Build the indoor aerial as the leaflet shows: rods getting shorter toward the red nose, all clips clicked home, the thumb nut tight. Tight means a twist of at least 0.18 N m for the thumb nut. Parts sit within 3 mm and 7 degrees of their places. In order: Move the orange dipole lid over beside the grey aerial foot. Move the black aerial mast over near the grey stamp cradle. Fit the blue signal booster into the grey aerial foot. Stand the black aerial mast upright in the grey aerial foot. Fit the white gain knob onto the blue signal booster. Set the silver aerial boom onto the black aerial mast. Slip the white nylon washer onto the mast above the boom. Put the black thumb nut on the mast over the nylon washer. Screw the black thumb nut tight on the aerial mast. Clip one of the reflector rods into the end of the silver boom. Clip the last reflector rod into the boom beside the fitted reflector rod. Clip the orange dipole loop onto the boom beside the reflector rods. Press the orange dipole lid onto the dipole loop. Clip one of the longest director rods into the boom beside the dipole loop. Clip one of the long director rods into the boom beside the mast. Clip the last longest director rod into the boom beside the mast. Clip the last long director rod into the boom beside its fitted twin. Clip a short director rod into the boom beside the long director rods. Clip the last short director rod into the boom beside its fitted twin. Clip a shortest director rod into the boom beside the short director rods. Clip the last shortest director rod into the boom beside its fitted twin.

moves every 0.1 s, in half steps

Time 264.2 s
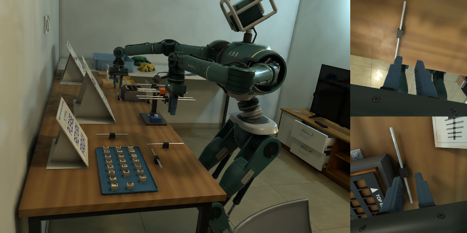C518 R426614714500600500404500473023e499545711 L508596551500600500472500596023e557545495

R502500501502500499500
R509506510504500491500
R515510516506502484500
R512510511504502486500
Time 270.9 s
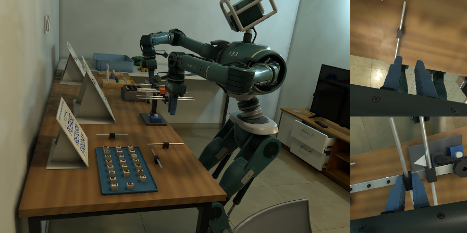C518 R480588652517598503525498403013e504530716 L507596551500600500472500596023e557545495

R504504501494500516500
R502506501495500518500
R502508499495500518500
R502508499495500518500
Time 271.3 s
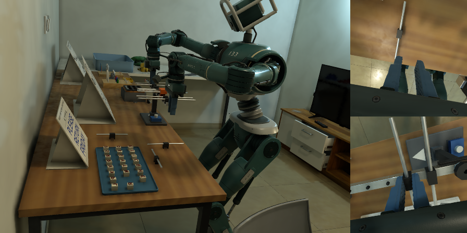C518 R481589652503600499525498403013e507531720 L508596551500600500472500596023e557545495

R500504500497500511500
R500502500
hold
R500502500500500500500
hold
R500508500
R500514500
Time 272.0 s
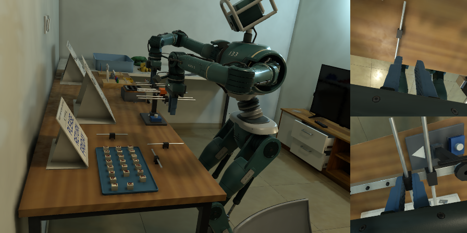C518 R481589652500600498525499403013e509531722 L508596551500600500472500596023e557545495

R500520500
R500526500e497502497
R500530500e498502499
R500530500
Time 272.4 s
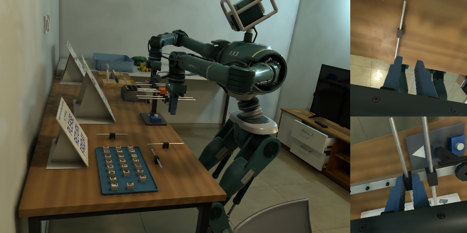C518 R481589652499600498525499403013e509530722 L508596551500600500472500596023e557544495

R500532500
R500530500
R500522500
R500514500
R500506500
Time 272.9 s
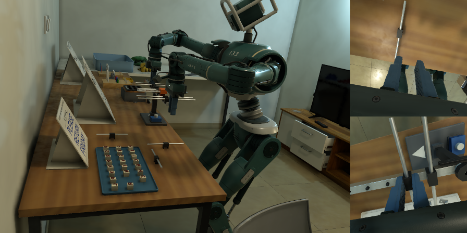C518 R481589652499600498525499403013e509531722 L508596551500600500472500596023e557545495

R500502500
R500500500
hold
hold
R500500500500500500510
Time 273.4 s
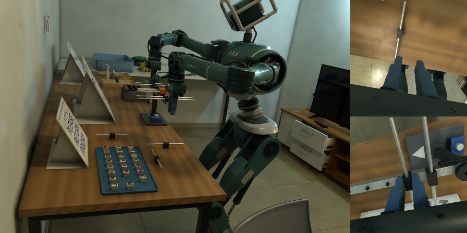C518 R481589652500600498525498403013e509531722 L508596551500600500472500596023e557544495

R500500500500500500508
hold
hold
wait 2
R499482498 L506502477
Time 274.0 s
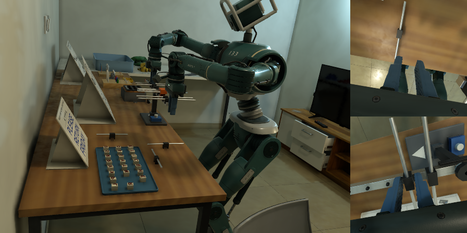C518 R481589652500600498525498403021e509531722 L507596551500600500472500596023e557544495

R502462493500504500500 L515502450
R510454470500514500500 L524502420
R518460449500524500500 L530500402
R522470433500530500500e472462448 L531502393
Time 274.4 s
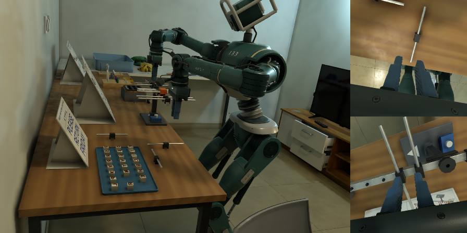C518 R482581647500600498516498401021e506527718 L512596536500600500472500596023e570545489

R523478431501532502500 L530502397498500501500
R520484442501528502500 L525502415
R517490458500522500500 L518500441
R508494477 L509500468
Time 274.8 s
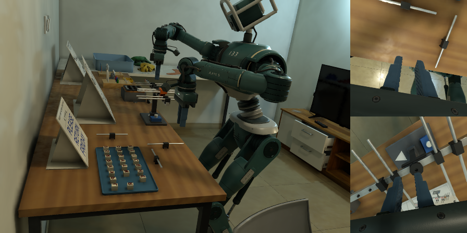C518 R487577634499600499496499400021e502521708 L517596519500600500472500596023e584546484

hold
hold
hold
hold
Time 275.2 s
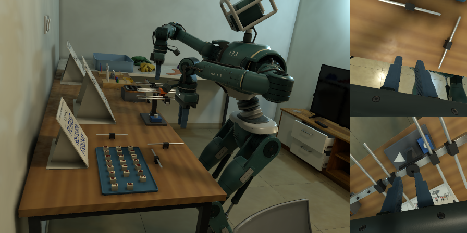C518 R487577633499600499495499400021e501520707 L518596517500600500472500596023e585546484

hold
B502503500
B506509500
B510515500
B513521500
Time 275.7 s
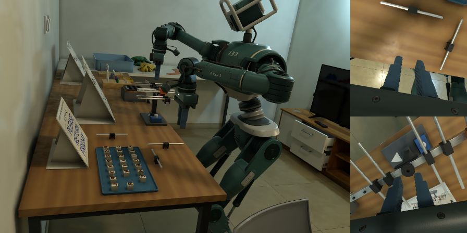C518 R486577630499600499495499400021e500520703 L517596514500600500472500596023e584546480

B516525500
B519530500
B522533500
B523535500
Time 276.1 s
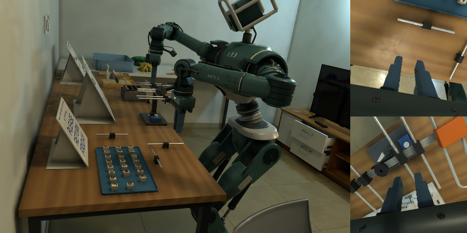C518 R483577618499600499495499400021e496520690 L513596502500600500472500596023e580546467

B524536500
R500500500 B523537500
B523536500
B522534500
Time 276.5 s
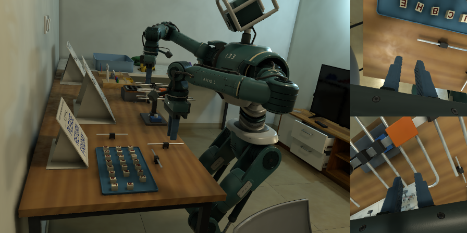C518 R478577601499600499495499400021e491520672 L508596484500600500472500596023e575546449

B520531500
B517526500
B514521500
B510516500
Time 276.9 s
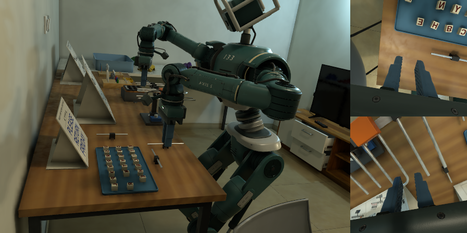C518 R473577585499600499495499400021e488520659 L504596469500600500472500596023e571546436

B506511500
hold
hold
hold
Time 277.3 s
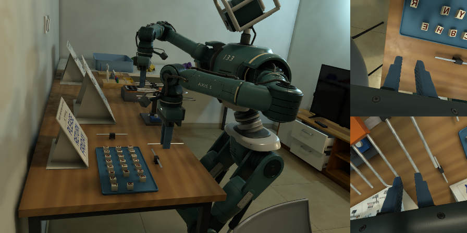C518 R473577582499600499495499400021e487520656 L504596466500600500472500596023e571546433

hold
hold
R506506479500510500511
R515512458500520500500
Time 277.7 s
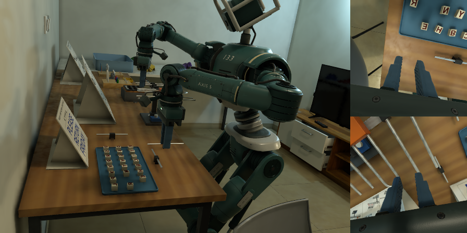C518 R473578581499600499492499400027e486520655 L504596466500600500472500596023e571546433

R521518437500528500500
R525522428500534500500
R526526424500536500500e477486421
R527528421500536500500e482484416
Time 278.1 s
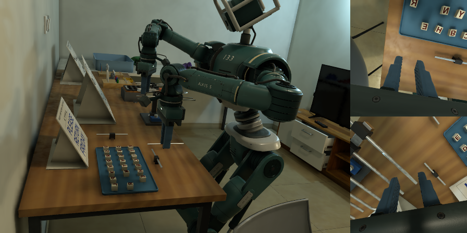C518 R478582567499600500470499405032e481518640 L503596466500600500472500596023e571546433

R527534421498536501500
R528542423498536501500
R528546423500538500500
R527544421500538500500e494510408
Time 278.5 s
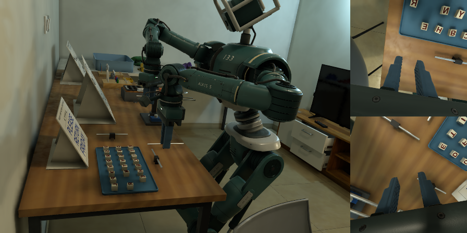C518 R483590550500600500446500416032e478519622 L503596466500600500472500596023e571546433

R527544421498536501500e500510408
R527544421498536501500e504514413
R527544421498538501500e508520412
R527544421498538501500e513524415
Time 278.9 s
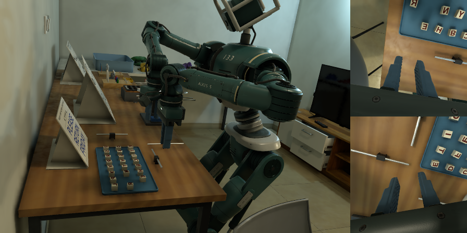C518 R489599533500600500425500434032e478521603 L503596466500600500472500596023e571546433

R527544421498536501500e517528416
R527544421500536500500e522530419
R527542421500536500500e526532419
R526542426498536501500e530534425
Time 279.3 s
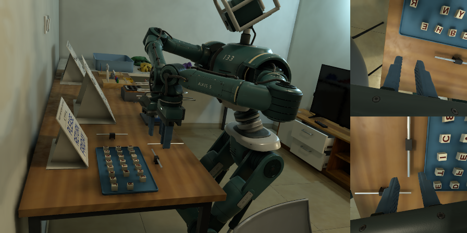C518 R494609517500600501410500456032e483528585 L503596466500600500472500596023e571546433

R521536437498530501500e528530440
R516526454498522501500
R509512474
hold
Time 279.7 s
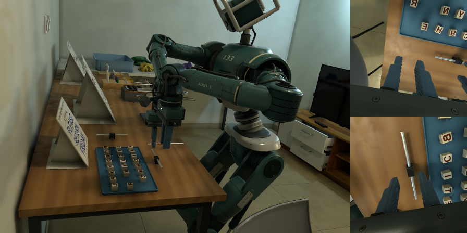C518 R498614507500600500404500471032e488533575 L504596466500600500472500596023e571546433

hold
R498500501500500500500
hold
hold
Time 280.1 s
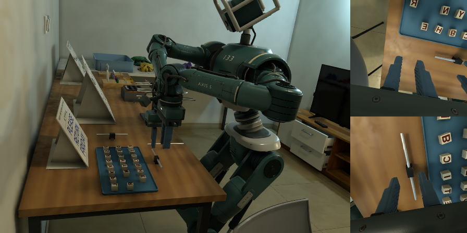C518 R497614506500600500404500471032e488533575 L503596466500600500472500596023e571546433

R498512507500504500500
R493524510500506500500
R492538509
R495546504500502500500
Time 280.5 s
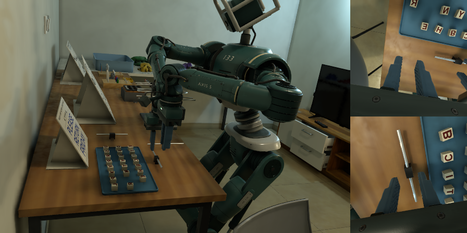C518 R496619508500600500403500474032e487535576 L503596466500600500472500596023e571546433

R500544500
R500534500
R500522500
R500514500
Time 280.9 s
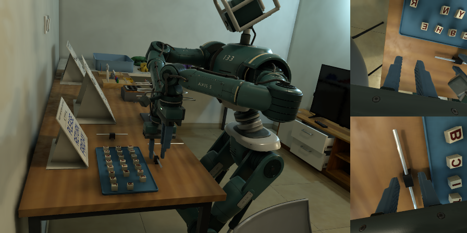C518 R496626508500600500403500475032e487540575 L504596466500600500472500596023e571546433

R502510499
hold
R500502500
R500500500500500500468e502492499
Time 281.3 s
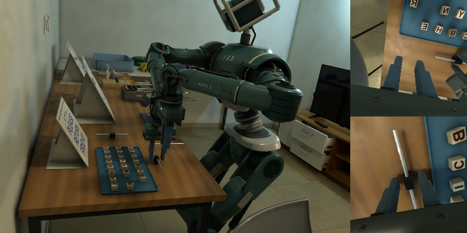C518 R496628508500600500403500474032e487541574 L504596466500600500472500596023e571546433

hold
hold
R500500500
hold
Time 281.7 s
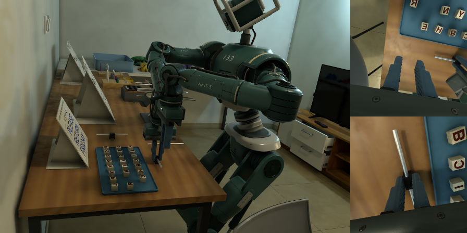C518 R496628508500600500403500474014e487540574 L503596466500600500472500596023e571546433

hold
hold
hold
R497478503
R490458507500504500500
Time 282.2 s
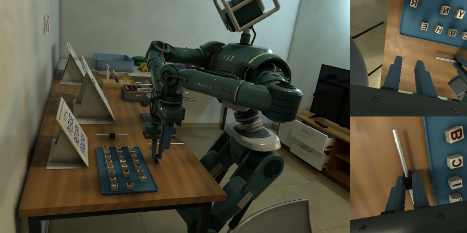C518 R496625508500600500403500475013e487540575 L503596466500600500472500596023e571546433

R466448525498512501500
R440454545496518499500
R423460556496522499500e467464572
R418464562498526499500
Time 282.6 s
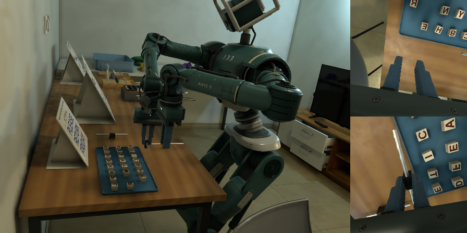C518 R485616516500600498401500486013e482533586 L503596466500600500472500596023e571546433

R416466562498526499500
R418468562496526499500
R421466565496526501500e484478573
R427464569496528501500e488476574
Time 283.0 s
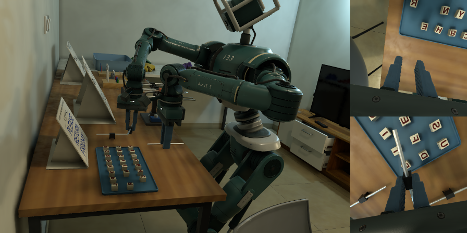C518 R467608531499600494400500507013e477528601 L503596466500600500472500596023e571546433

R433464576496528501500e493476581
R438464581496528501500e497476582
R443462583496530501500e501478583
R448460586496530501500e508476583
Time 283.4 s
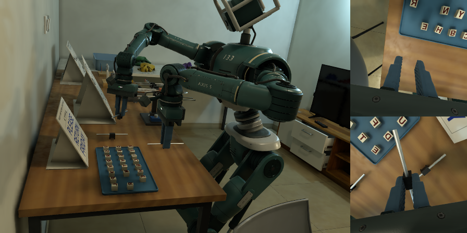C518 R454600549497600491404500528013e476523619 L503596466500600500472500596023e571546433

R451462587496530501500e512480582
R451460587494530502500e515484581
R453460589495530504500e519486580
R458462591497530503500e525486578
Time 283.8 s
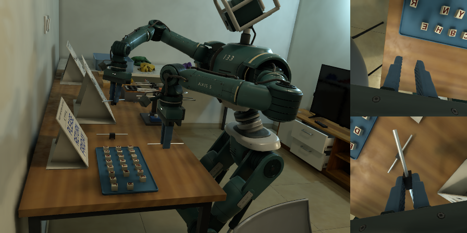C518 R444592567493599488412500548013e479520636 L503596466500600500472500596023e571546433

R467460595497530503500
R477460599497530503500
R486460600497530503500
R494462600497530503500e546496580
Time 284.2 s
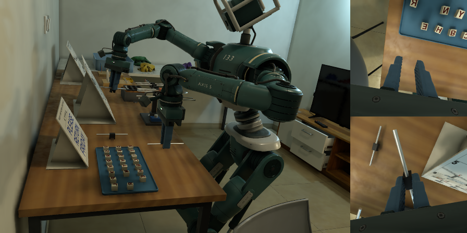C518 R440584588488598487425500566013e487518654 L503596466500600500472500596023e571546433

R496462599497530503500e549498575
R497462595497528503500e546514572
R498470578499522502500e536526558
R500480556501516502500
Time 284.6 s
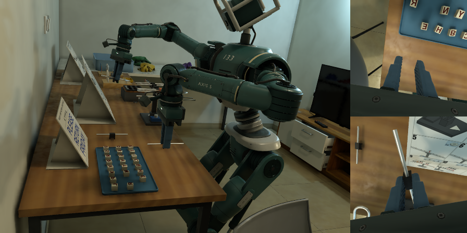C518 R440577606484598487438500579013e496521669 L504596466500600500472500596023e571546433

R500490527500508500500
hold
hold
R500500500
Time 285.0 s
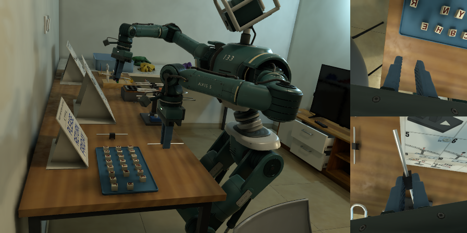C518 R440576608484598488440500580013e498522671 L504596466500600500472500596023e571546433

B500500499
R500500500 B498499491
B494499476
B490499459
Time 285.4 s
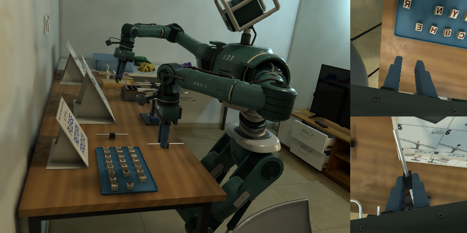C518 R443576615483598489444500583013e502522674 L500596470500600500477500597023e568546434

B487499445
B485499435
B484499430
B484499430
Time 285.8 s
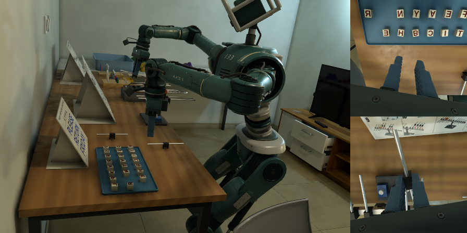C518 R461576642481598492460500592013e528522688 L489596489500600500495500600023e549546440

B485499434
B487499443
B490500457
B494500474
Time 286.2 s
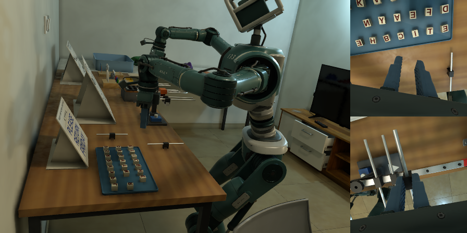C518 R478576661480598494475500597013e554522697 L483596505500600500511500599023e534546449

hold
hold
hold
hold
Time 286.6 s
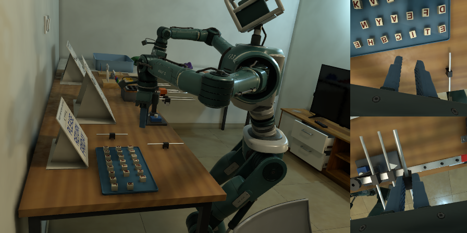C518 R479576661480598495475500597013e556522697 L483596506500600500511500599023e532546450

hold
R500510500 L503494524500498500477
R499518498 L506488550500494500500
R499522498 L509480581500492500500
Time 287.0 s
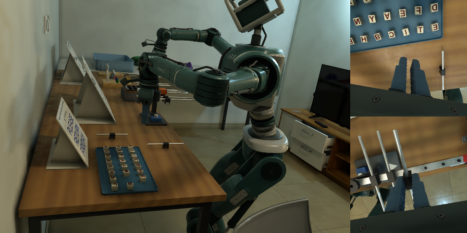C518 R479578661480598495475500597013e556523697 L484595513500600500508500600004e529546452

R499520498 L512476599500488500500
R500514500 L513474609502488499500
L514474611502488499500e433484570
R500500500 L514474611502488499500e436478575
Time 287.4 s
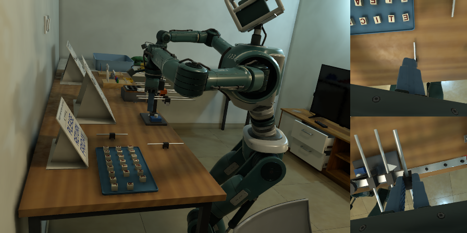C518 R479581661480598495476500597013e556523698 L486589535500600500500500600000e516544464

L514474611502488499500
L514474611501486498500
L514472611502486499500
L516472610500488500500
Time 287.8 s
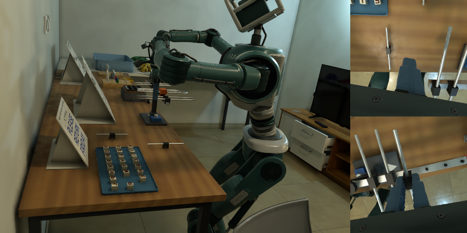C518 R479581661480598495475500597013e556523698 L489583558500600500490500600000e504540483

L516472610500488500500
L514474611502488499500e474474603
L513474609502488499500
L513474609502488499500
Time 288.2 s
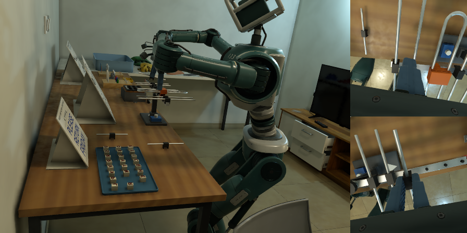C518 R479581661480598495475500597013e556523698 L492579578500600500483500598000e498535505

L514474604502488499500
L510480585500490500500
L507486560500494500500
L503492532
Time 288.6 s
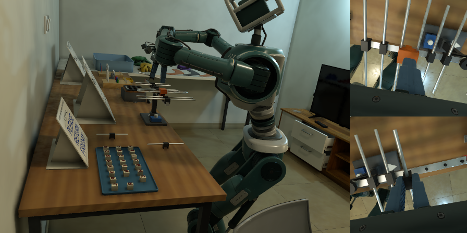C518 R479581661480598495475500597013e556523698 L494574598500600499475501597000e498532523

hold
L500500500
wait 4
L499500498
hold
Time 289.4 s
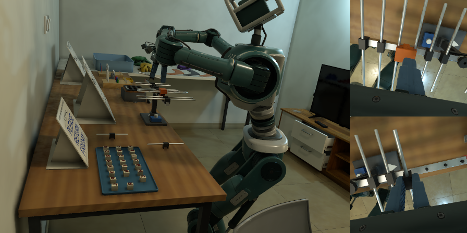C518 R479581661480598495475500597013e556523698 L494574598500600500475500597000e498532524

hold
hold
R502512499498500501500 L501510498500498500500
R502522499 L505518494500496500500
R502528501498500501500 L504524493500494500500
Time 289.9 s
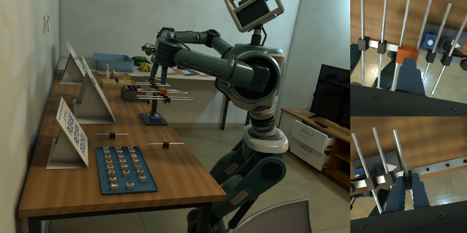C518 R479584661480598494475501597013e556525698 L495576597500600500474500597000e498533523

R500524500 L503522495
R500518500 L501520498
R498514501 L502518499
R496508499 L502514499
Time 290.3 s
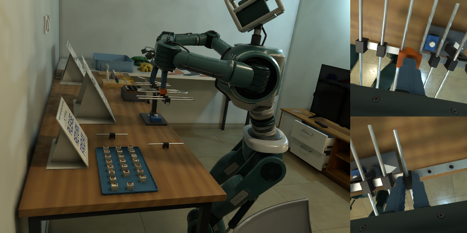C518 R479587661480598494475501597013e556526698 L495580596500600500473500596000e498535522

R493502498 L500508500
R493502498500500494500
R494504500503500489500 L498502501
R496504499504500484500
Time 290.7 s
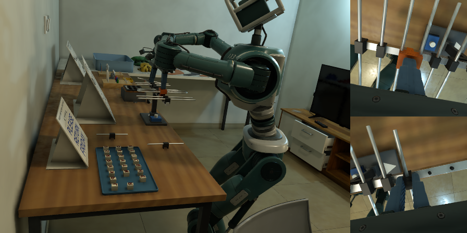C518 R478588661486599495475501597013e553525697 L495581596500600500473500596000e498536522

R496506499506500484500
R498510499505500482500
R498512499505500482500e465488475
R498508499502500487500 Le501494496
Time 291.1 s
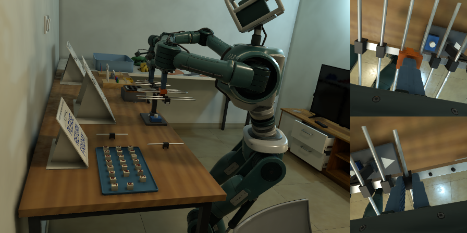C518 R478589661499600498475501597013e546523692 L495581596500600500473500596000e498536522

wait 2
R500506500 L500502500
R500508500
R500512500
R500520500500500500500
R500526500
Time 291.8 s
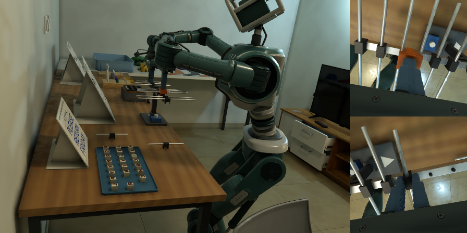C518 R478589661500600499475501597013e545522691 L495581596500600500473500596000e498535522

R500530500
R500534500
R500538500
L496504501
